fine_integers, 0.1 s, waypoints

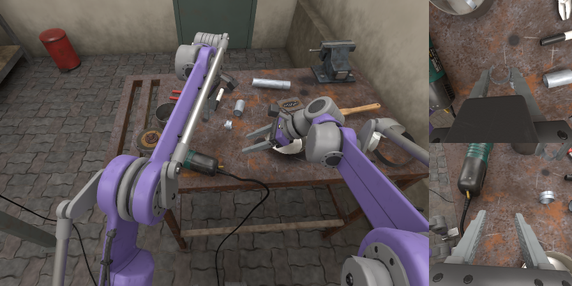R 444 -141 97, 24 64 -73, 93 -36 0, 48. L 590 -27 98, 0 0 -100, 87 -50 0, 36. Camera 32 -5 665, 59 -4 -80, -7 -100 0
44360,-14053,9651,-21371,-14660,-8354,4789,58987,-2687,9814,-27179,-15691,-49,3558

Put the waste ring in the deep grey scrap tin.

53411,-13652,8651,-23117,-15981,-5621,5409,61790,9164,11814,-27500,-14536,-797,42
